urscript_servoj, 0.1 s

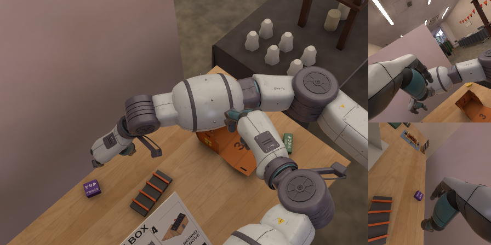R joints 131 24 -87 68 84 -57 -11, 987 -14 154, 20 -15 -97, 60 80 0, 47, tips 21 12 153, 21 104 155, 8 54 93. L joints 151 31 -79 125 54 -71 75, 637 -135 422, 48 -27 -83, -72 43 -55, 16, tips 21 -40 154, 30 -76 154, 6 -76 155. Torso joints 273. Base. Camera 478 259 1192, 32 -40 -86, -85 -51 -8
servoj([2.2826, 0.4117, -1.5143, 1.1890, 1.4687, -0.9980, -0.1943]) # right
rq_move(154) # right
set_thumb([0.021, 0.012, 0.153]) # right
set_index([0.021, 0.104, 0.155]) # right
set_middle([0.008, 0.054, 0.093]) # right
servoj([2.6434, 0.5441, -1.3827, 2.1787, 0.9500, -1.2404, 1.3112]) # left
rq_move(221) # left
set_thumb([0.021, -0.040, 0.154]) # left
set_index([0.030, -0.076, 0.154]) # left
set_middle([0.006, -0.076, 0.155]) # left
set_torso([0.273])
set_base([0.000, 0.000, 0.0000])

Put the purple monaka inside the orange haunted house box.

servoj([2.2623, 0.3199, -1.5321, 1.0918, 1.4370, -0.9677, -0.2233]) # right
servoj([2.6423, 0.5445, -1.3828, 2.1795, 0.9481, -1.2393, 1.3123]) # left
set_index([0.030, -0.077, 0.155]) # left
set_base([0.000, 0.000, 0.0001])
